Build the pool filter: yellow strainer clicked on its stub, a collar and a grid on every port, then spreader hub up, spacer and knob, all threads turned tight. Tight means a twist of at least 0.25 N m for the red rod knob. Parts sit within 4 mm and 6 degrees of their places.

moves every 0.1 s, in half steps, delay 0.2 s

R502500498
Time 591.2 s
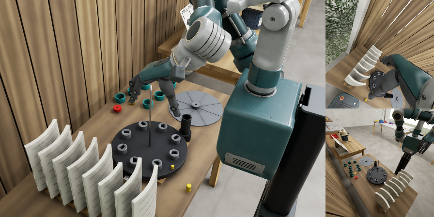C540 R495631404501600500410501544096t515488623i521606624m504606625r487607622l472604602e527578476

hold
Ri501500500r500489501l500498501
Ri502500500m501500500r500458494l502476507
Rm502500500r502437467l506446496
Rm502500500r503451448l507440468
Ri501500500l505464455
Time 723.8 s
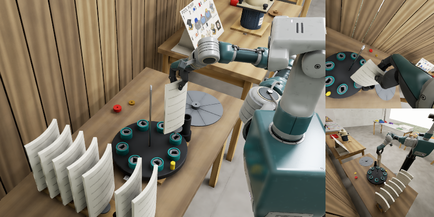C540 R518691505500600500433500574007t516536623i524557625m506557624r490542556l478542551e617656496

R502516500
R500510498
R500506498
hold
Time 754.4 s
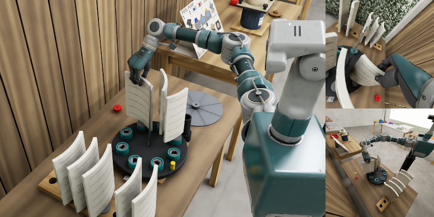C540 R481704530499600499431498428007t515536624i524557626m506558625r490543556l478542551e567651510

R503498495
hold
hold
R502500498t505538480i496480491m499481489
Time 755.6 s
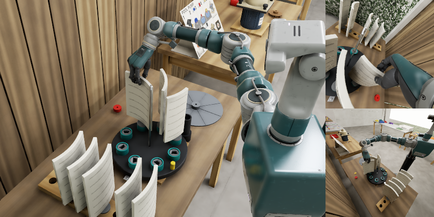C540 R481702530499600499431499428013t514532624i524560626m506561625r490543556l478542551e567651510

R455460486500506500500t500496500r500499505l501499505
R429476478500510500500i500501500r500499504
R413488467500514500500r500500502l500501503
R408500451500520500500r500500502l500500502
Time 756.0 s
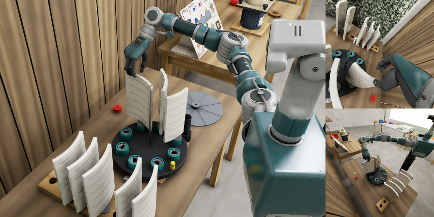C540 R476691529499600499429498429031t515524624i524569625m506569625r490540562l478539556e562651510

R416504438502526500500r500500502
R433506422502532500500r500500502
R452504411500536500500l501500501
R467502406500536500500
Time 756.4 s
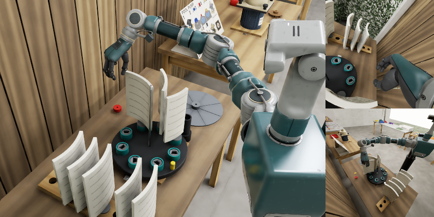C540 R457691520500600499420499440031t515524624i524569626m506569625r490540565l478539559e550653508

R477502403500536502500e509494505
R483504402500538502500
R483504402500538500500
R477506403500538500500
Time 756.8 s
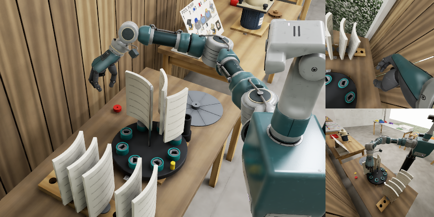C540 R448692501500600499407500462031t515524624i524569626m506569625r490540566l479539560e551652508

R470506402498538500500
R466506402498538500500
R465506405500538500500e433500477
R463508405500538500500
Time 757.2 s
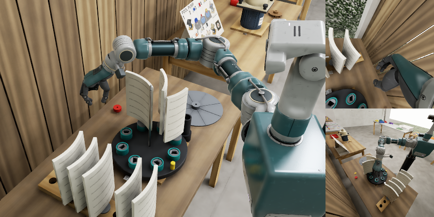C540 R443693480500600500401500489031t515524624i524569626m506569625r490540566l479539560e546653507

R464508403500538500500
R468514402500538500500
R471518406500536500500
R477528417500532500500
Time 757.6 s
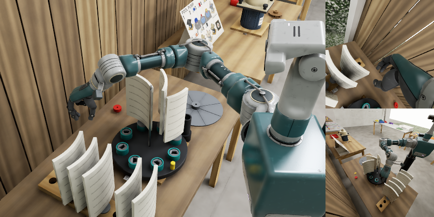C540 R435695460500600500401500516031t515524624i524569626m506569625r490540566l479539560e530653501

R484536432500528500500
R490540457500518500500e466512471
R497540480
R501530496
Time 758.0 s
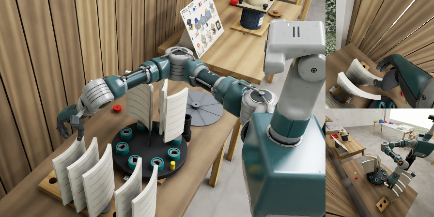C540 R429701443500600500408500539031t515524624i524569626m506569625r490540566l479539560e515657490

R504520499
R502508498
hold
R502498498
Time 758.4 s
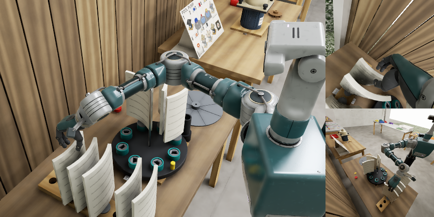C540 R429708441500600500409500542031t515524624i524569626m506569625r490540566l479539560e513659488

hold
R502500498t500503500i500496500m500497500e502490502
R502506498t500505500i500494500m500495500e500494498
R502514498t500505500i500494500m500495500
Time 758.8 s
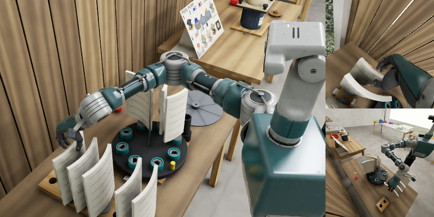C540 R429708441500600500409500541031t515524624i524569626m506569625r490540566l479539560e513659488

R502522498500502500500t500505500i500494500m500495500
R500520498t500504500i500494500m500495500
R502518498t500504500i500493500m500495500
R502514498t500504500i500493500m500495500
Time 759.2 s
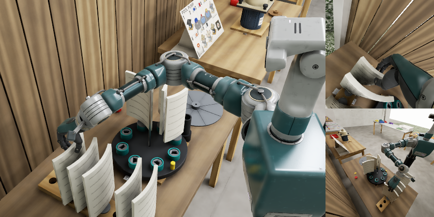C540 R428711441500600499409500542019t515529624i524562626m506564625r490540566l479539560e513659488

R502508498t500502500i499498499m500495500
Rt500500499i499499499m500495500
Rt502522492i497487495m500491495r500500499l500500499
Rt506542478i495477490m499483489r500500497l500500497
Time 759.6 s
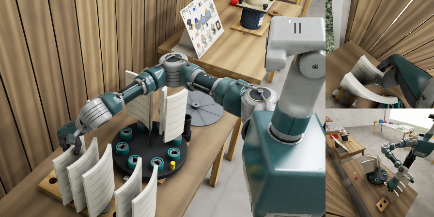C540 R428714441500600499409500542011t515531625i524557626m506558626r490540566l479539560e513660488

Rt509553464i493470484m498476483
Rr500500497l501500497
Rr500500497
Rt510551465l501501498
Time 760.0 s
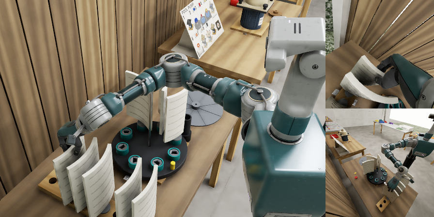C540 R428715441500600499409500542007t514533624i524555626m505556625r490540564l479539557e513660487

Rr500500497l500500498
R502500498
Rr500501497l500500498
hold
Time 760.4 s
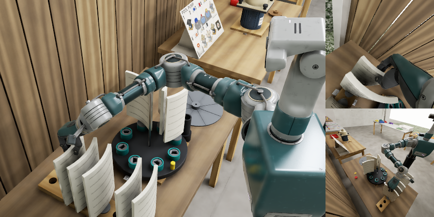C540 R428714441500600499409500542007t514534624i524555626m506556625r490540560l479540554e513660488

hold
Rr500501498l500501499
hold
hold
Rr499502499l500501499
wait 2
R504482497
R504464497
R503454504500496502500
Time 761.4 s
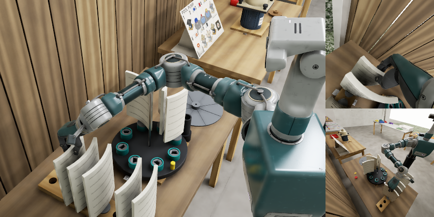C540 R428714441500600499409500542007t514534624i524555626m506556625r490543556l478542551e513660487

R506456511500492500500
R509464529502486500500
R512474543502478500500
R516484558500468500500
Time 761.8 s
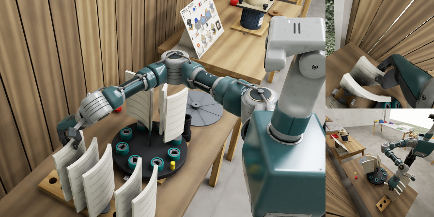C540 R429707442500600499408500540007t514534624i524555626m506556625r490543556l478542551e514658489

R520486568500464500500
R521488571500462500500e564486541
R518488570500462500500e561484536
R520488568500462500500
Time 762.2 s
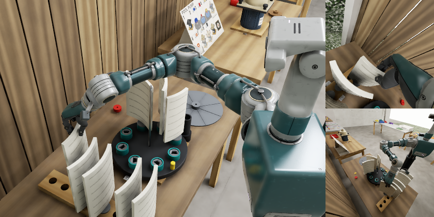C540 R432703454500600500402500520007t514534624i524555626m506556625r490543556l478542551e525656497

R520488568500464500500
R521488563500464500500
R520488557500466500500
R522490553500466500500
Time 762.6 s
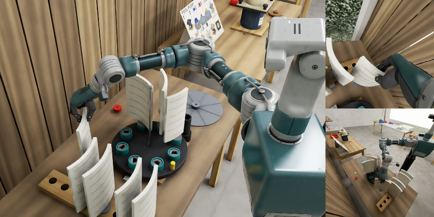C540 R435701469500600500400500493007t514534624i524555626m506556625r490543556l478542551e536653503

R523490551500466500500
R524490546500466500500t511551465
R524488542500466502500
R525490536502466502500
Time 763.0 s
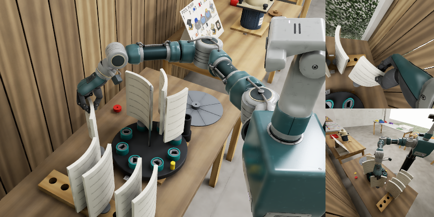C540 R440700481501600499405500468007t514534624i524555626m506556625r490543556l478542551e543653506

R526490534502466500500
R530490529500466500500
R529490527500464500500
R529492523500464500500
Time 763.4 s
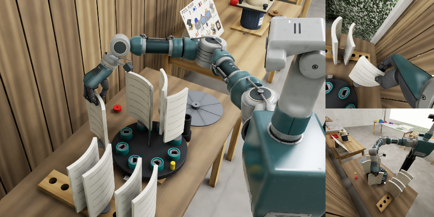C540 R444698490500600500416500446007t514534624i524555626m506556625r490543556l478542551e545653507

R526492522500466500500
R526492520500466500500
R528492519502466500500
R526492518502466500500
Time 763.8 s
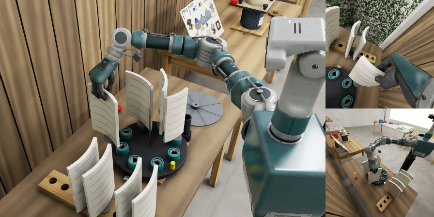C540 R450696496500600499432499427007t514534624i524555626m506556625r490543556l478542551e545653507

R526490518500466500500e481492495
R524490518500466500500e474496492
R522490520500466500500e474498490
R522492520502466500500
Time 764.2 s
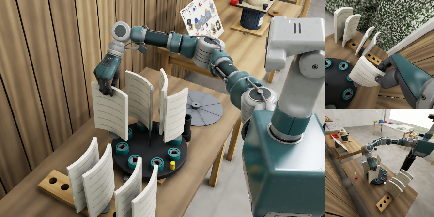C540 R455695500500600500453500412007t514534624i524555626m506556625r490543556l478542551e543653506

R520490521502466500500
R518490519500468500500
R515490518500470500500
R515492516502474500500
